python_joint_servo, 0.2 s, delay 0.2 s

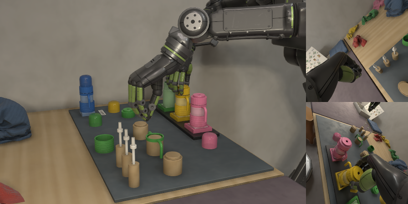R joints 33 82 -58 123 71 -38 -2, 370 -278 135, 0 -2 -100, 73 69 -1, 46, tips 15 16 124, 21 78 125, 4 78 125, -12 70 121, -27 73 109. L joints 83 30 -87 63 -112 53 -150, 680 177 216, 0 -1 -100, -98 17 0, 0, tips 15 -41 124, 22 -51 126, 4 -50 125, -12 -51 121, -28 -53 110. Torso joints 459. Base. Camera 939 912 470, -34 -90 -28, -94 35 -1
right.servo_j([0.578, 1.424, -1.009, 2.148, 1.234, -0.656, -0.036])
right.gripper.move(0.046)
right.move_thumb(0.015, 0.016, 0.124)
right.move_index(0.021, 0.078, 0.125)
right.move_middle(0.004, 0.078, 0.125)
right.move_ring(-0.012, 0.070, 0.121)
right.move_little(-0.027, 0.073, 0.109)
left.servo_j([1.443, 0.515, -1.523, 1.102, -1.963, 0.919, -2.616])
left.gripper.move(0.000)
left.move_thumb(0.015, -0.041, 0.124)
left.move_index(0.022, -0.051, 0.126)
left.move_middle(0.004, -0.050, 0.125)
left.move_ring(-0.012, -0.051, 0.121)
left.move_little(-0.028, -0.053, 0.110)
torso.move(0.459)
base.move(0.000, 0.000, 0.000)

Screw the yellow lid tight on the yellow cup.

right.servo_j([0.352, 1.335, -0.825, 2.318, 0.556, -0.980, 0.949])
right.gripper.move(0.032)
right.move_thumb(0.019, 0.054, 0.112)
right.move_index(0.020, 0.054, 0.120)
right.move_middle(0.004, 0.063, 0.121)
right.move_little(-0.027, 0.074, 0.109)
left.servo_j([1.445, 0.514, -1.523, 1.101, -1.962, 0.921, -2.617])
left.move_thumb(0.015, -0.045, 0.123)
left.move_index(0.021, -0.048, 0.125)
left.move_ring(-0.012, -0.051, 0.122)
torso.move(0.458)
